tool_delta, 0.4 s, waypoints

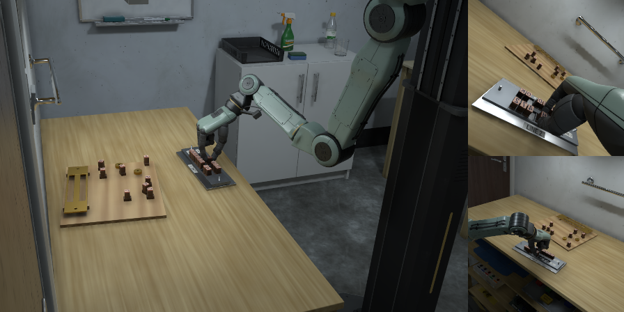R -48 730 1512, -8 100 -3, -94 -9 -32, 1, tips 20 43 149, 22 72 151, 8 54 75, -13 52 67. Base. Camera 774, 2 43 90, 100 -4 0

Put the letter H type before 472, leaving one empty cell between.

R500500503500500500502t500498500i500502500m500500500r500500500
